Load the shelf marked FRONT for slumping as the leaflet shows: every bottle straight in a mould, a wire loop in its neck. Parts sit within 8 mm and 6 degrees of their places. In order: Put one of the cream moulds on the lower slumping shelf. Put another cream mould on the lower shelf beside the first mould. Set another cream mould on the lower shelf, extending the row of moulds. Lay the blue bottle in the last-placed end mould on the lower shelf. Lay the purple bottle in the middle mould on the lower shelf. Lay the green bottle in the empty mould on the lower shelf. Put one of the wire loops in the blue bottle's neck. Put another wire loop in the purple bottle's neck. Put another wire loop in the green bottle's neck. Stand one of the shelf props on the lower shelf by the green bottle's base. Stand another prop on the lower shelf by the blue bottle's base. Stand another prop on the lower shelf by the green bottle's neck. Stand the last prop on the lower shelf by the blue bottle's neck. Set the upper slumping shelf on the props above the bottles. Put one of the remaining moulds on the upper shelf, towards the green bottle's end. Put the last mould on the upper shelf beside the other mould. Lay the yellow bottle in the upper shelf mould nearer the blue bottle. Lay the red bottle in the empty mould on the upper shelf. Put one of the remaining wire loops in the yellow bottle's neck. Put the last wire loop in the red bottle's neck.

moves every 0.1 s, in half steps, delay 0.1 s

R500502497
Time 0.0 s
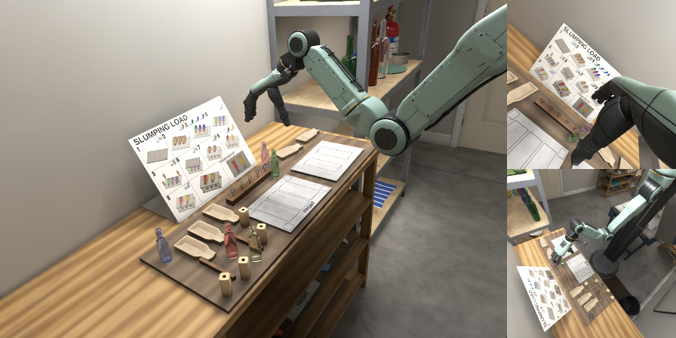C531 R499616518500600500413500550115t519487648i527625649m505626650r484626645e575607452

hold
R497502497i501500500m501500500r500488501
Ri502500500m502500500r500451492
Ri503500500m502500500r502430465
Rm502500500r503439438
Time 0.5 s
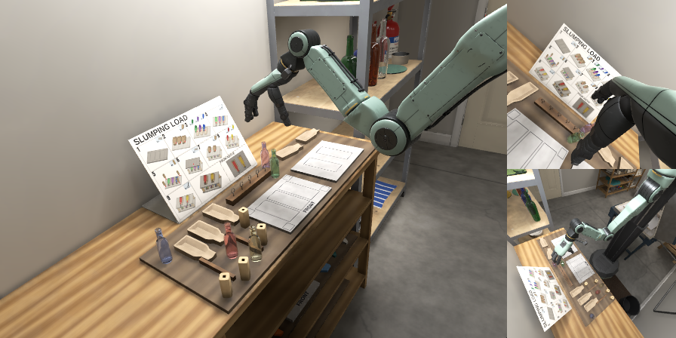C531 R499616518500600500413500550115t519487648i528625649m506626650r484608646e575607452

Rr504471444
hold
hold
R497504497500498500500i500499500
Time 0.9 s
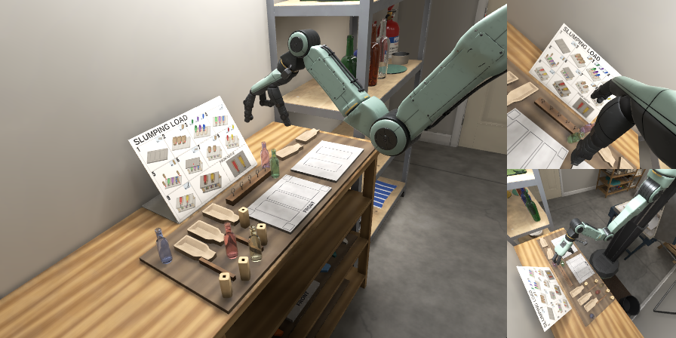C531 R499616518500600500413500550115t519487647i530625649m508626650r487548582e575607452

R492514486500490500500t500504501i500494501m500496500
R488524470500480500500t500507501i500491501m500493500
R480538453500466500500t500510501i500489500m500490500
R473550437500454500500t500510500i500489500m500489500
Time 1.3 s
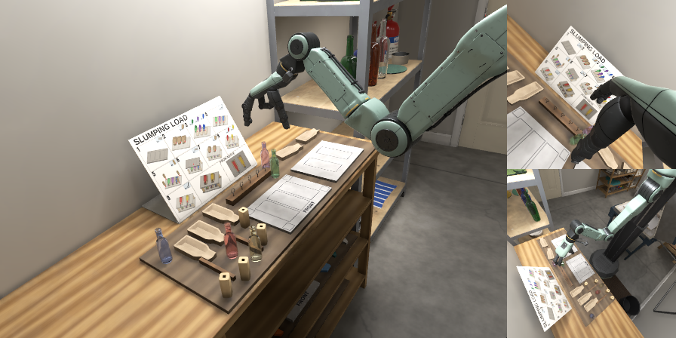C531 R498618515500600500409500542111t520491648i530619650m508622650r487548580e576608451

R469558427500446500500t500510500i500490500m500489500
R468564423500442500500t500511500i501490500m500489500
R466568422500440500500t500511500i500489500m500489500
R465566420500438500500t500511500i500496500m500489500
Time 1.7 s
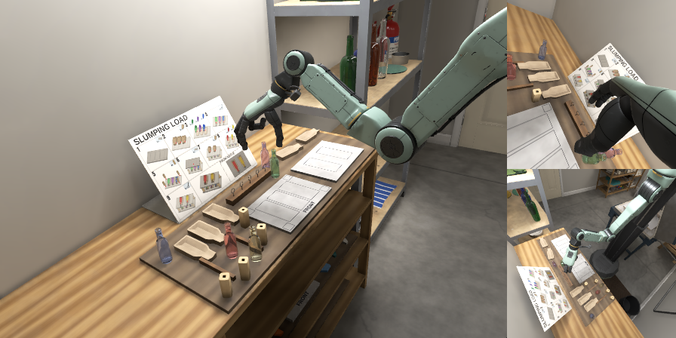C531 R492630500500600500400500504084t520504649i530605650m508608650r487548580e577610447

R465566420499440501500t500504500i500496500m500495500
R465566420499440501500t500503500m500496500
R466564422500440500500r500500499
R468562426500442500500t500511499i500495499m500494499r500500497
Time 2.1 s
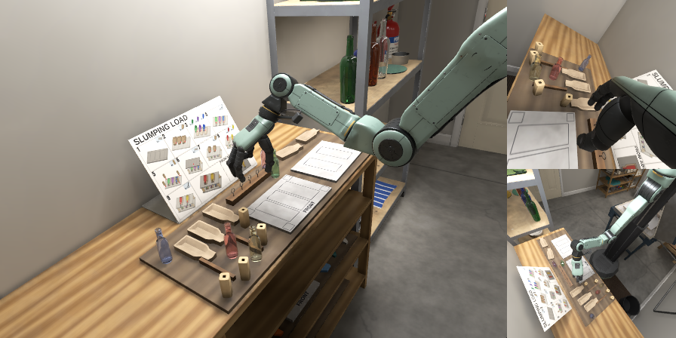C531 R485645482500600500409500458067t520512649i531599650m508599650r487548580e574609444

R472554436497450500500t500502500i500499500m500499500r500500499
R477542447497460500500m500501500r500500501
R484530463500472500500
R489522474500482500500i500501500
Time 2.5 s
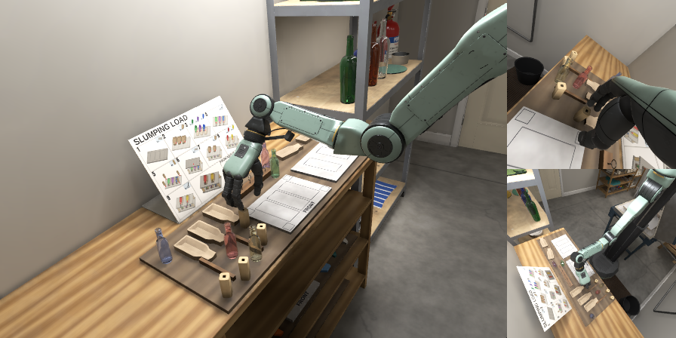C531 R479656467500600500432500426061t520517649i531597650m508596650r487548579e566605443

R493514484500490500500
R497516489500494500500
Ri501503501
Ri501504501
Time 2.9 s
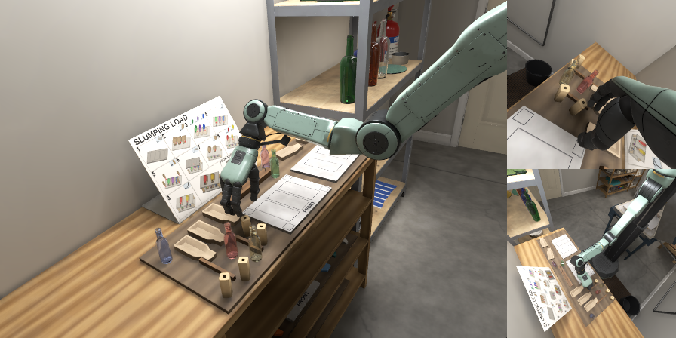C531 R478658464499600499440498420062t520515649i530595649m508598650r487548580e563604443

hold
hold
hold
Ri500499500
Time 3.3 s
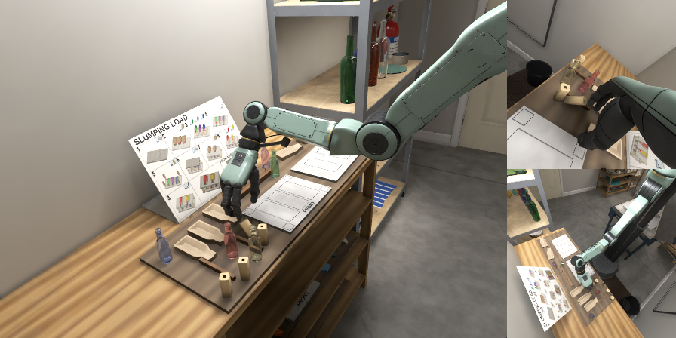C531 R478659463499600499441499420064t520515649i531599650m508598650r487548580e563604443

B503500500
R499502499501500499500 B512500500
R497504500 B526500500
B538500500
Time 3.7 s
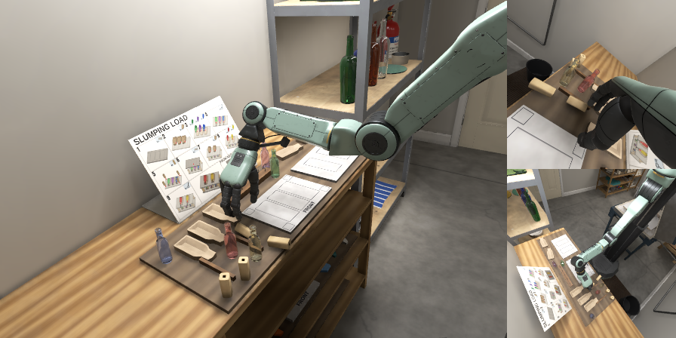C531 R477659464499600500440500420064t520515649i531598650m508598650r487548580e561604444

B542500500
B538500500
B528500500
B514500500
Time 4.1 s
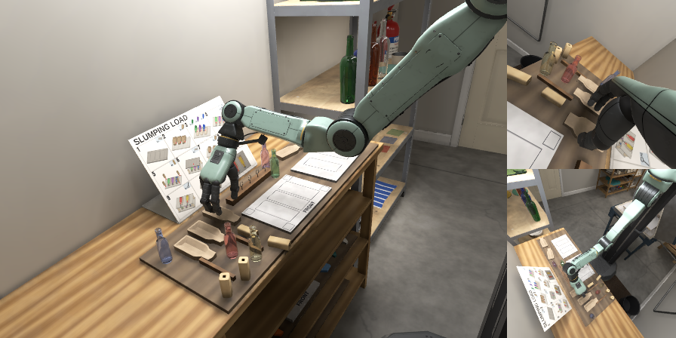C531 R460660473500600500440500420064t520515649i531598650m508598650r487548580e546603453

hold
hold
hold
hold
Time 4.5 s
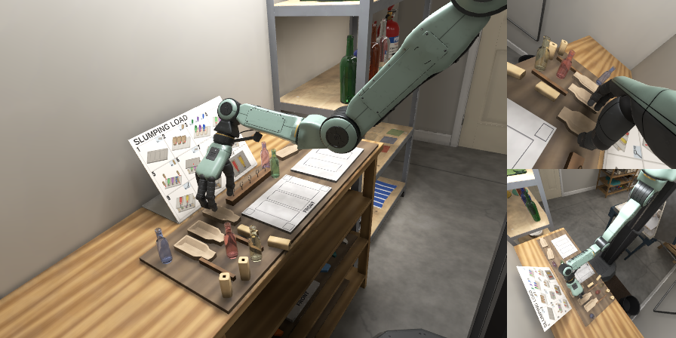C531 R459659475500600500440500420064t520515649i531598650m508598650r487548580e543604454

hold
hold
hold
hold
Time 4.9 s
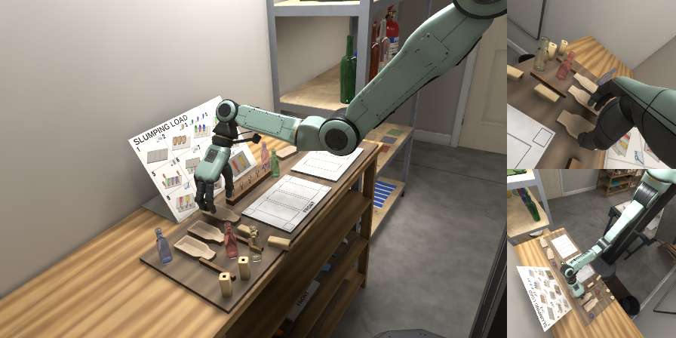C531 R458659474500600500440500420064t520515649i531598650m508598650r487548580e543604455

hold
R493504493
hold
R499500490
